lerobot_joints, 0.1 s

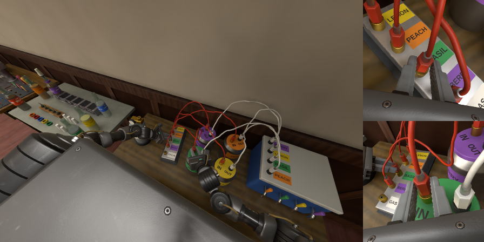R joints 26 10 -89 102 36 -46 22, 428 117 968, 68 58 -46, 65 -76 0, 21. L joints 12 46 -39 74 -25 4 34, 509 353 821, 58 -49 -66, -64 -77 1, 21. Torso joints 920. Base. Camera 117 36 1611, 56 30 -77, 47 -88 0
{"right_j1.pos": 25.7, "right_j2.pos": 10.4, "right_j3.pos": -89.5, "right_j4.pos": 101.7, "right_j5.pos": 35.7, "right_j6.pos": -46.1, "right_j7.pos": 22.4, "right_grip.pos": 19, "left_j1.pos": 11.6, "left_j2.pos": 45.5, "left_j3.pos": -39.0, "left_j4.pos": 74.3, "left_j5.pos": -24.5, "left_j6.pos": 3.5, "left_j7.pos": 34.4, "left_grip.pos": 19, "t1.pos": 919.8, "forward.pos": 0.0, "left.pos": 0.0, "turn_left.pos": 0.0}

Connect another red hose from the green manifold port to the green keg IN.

{"right_j1.pos": 25.7, "right_j2.pos": 10.3, "right_j3.pos": -89.2, "right_j4.pos": 99.2, "right_j5.pos": 32.9, "right_j6.pos": -45.7, "right_j7.pos": 25.2, "right_grip.pos": 0, "left_j1.pos": 13.2, "left_j2.pos": 43.9, "left_j3.pos": -40.4, "left_j4.pos": 70.3, "left_j5.pos": -25.2, "left_j6.pos": 3.6, "left_j7.pos": 33.0, "left_grip.pos": 0, "t1.pos": 918.8, "forward.pos": 0.0, "left.pos": 0.0, "turn_left.pos": 0.0}
